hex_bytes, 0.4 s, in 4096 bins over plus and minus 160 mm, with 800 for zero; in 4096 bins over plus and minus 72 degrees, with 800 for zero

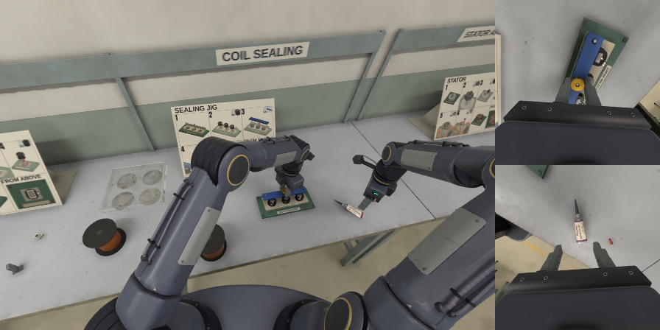R 412 634 392, 0 100 0, 60 0 80, 60. L 145 679 462, -1 100 -1, 46 0 -89, 26. Base. Head 0 49. Camera 741, 0 75 66, 100 0 0

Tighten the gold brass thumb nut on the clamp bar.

8008008008008008007377FE7FC802807804BC9CC7800800800800800
